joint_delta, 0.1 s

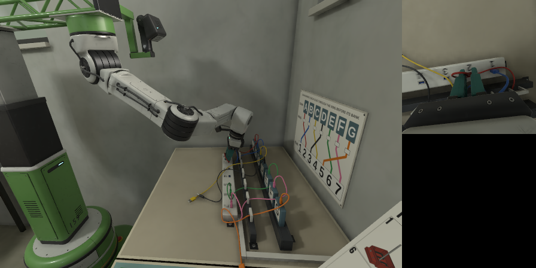R joints 31 61 -96 92 80 -86 61, 787 150 67, -30 13 -95, -1 99 14, 14. Torso joints 503. Base. Camera 752 -680 514, -10 93 -36, 99 9 -6

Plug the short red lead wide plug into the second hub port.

R476501509462523481512493 B500500500
